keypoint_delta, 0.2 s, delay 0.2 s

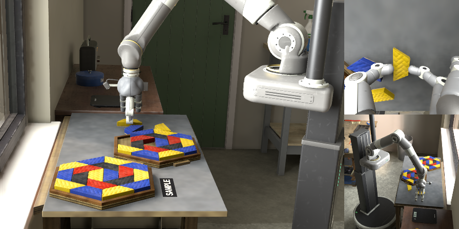R -134 598 1959, 0 100 0, -5 0 100, 33, tips 0 -31 158, 30 122 159, 0 26 160, -30 122 160. Base. Camera 1465, 1 28 96, 100 -5 0

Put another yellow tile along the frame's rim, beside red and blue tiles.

R500483497501500515501500485t500502499i500491507m500498499r500493506
